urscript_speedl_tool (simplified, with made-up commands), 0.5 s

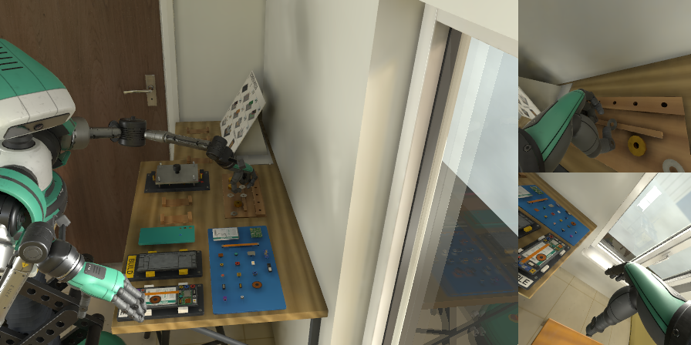R -283 732 724, 0 100 0, 99 0 13, 96, tips 15 -12 123, 21 106 124, 4 106 125, -13 107 122, -28 104 102. L -31 880 1456, 1 100 -1, -73 0 -68, 15, tips 17 -26 107, 17 -68 108, 6 -43 74, -10 -40 66, -22 -39 60. Base. Camera 1761, 1 48 88, 100 -3 0

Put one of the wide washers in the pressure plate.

right: speedl(in_tool([0.000, 0.000, 0.000, 0.00, 0.00, 0.00]), a=5)
right: rq_move(0)
right: set_thumb([0.000, 0.000, 0.000])
right: set_index([0.000, 0.000, 0.000])
right: set_middle([0.000, 0.000, 0.000])
right: set_ring([0.000, 0.000, 0.000])
right: set_little([0.000, 0.000, 0.000])
left: speedl(in_tool([0.002, 0.003, 0.041, 0.00, 0.00, 0.00]), a=5)
left: rq_move(217)
left: set_thumb([0.000, 0.000, 0.000])
left: set_index([0.000, 0.000, 0.000])
left: set_middle([0.000, 0.000, 0.000])
left: set_ring([0.000, 0.000, 0.000])
left: set_little([0.000, 0.000, 0.000])
set_base([0.000, 0.000, 0.000])
